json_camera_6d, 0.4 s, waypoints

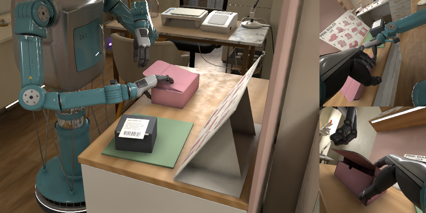R 0 -72 1430, 53 25 81, 73 -61 -30, 93, tips 15 -6 124, 21 101 126, 5 103 125. L -92 -190 1486, -21 87 44, -44 -49 76, 39, tips 15 -20 125, 21 -75 126, 4 -74 125. Base. Camera 1486, 1 -88 -47
{"right": {"position": [0.000, -0.072, 1.430], "rotation": [-0.422, -0.751, 0.507, 0.733, -0.612, -0.297], "gripper": 0.093, "thumb": [0.015, -0.006, 0.124], "index": [0.021, 0.101, 0.126], "middle": [0.005, 0.103, 0.125]}, "left": {"position": [-0.092, -0.190, 1.486], "rotation": [-0.875, 0.039, -0.482, -0.438, -0.486, 0.756], "gripper": 0.039, "thumb": [0.015, -0.020, 0.125], "index": [0.021, -0.075, 0.126], "middle": [0.004, -0.074, 0.125]}, "base": [0.000, 0.000, 0.000]}

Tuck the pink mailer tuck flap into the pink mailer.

{"right": {"position": [0.002, -0.066, 1.437], "rotation": [-0.440, -0.732, 0.520, 0.756, -0.614, -0.225], "gripper": 0.090, "thumb": [0.013, -0.006, 0.124], "index": [0.021, 0.101, 0.126], "middle": [0.004, 0.097, 0.126]}, "left": {"position": [-0.057, -0.174, 1.488], "rotation": [-0.934, 0.116, -0.338, -0.351, -0.477, 0.806], "gripper": 0.040, "thumb": [0.015, -0.020, 0.125], "index": [0.021, -0.075, 0.126], "middle": [0.004, -0.074, 0.126]}, "base": [0.000, 0.000, 0.000]}
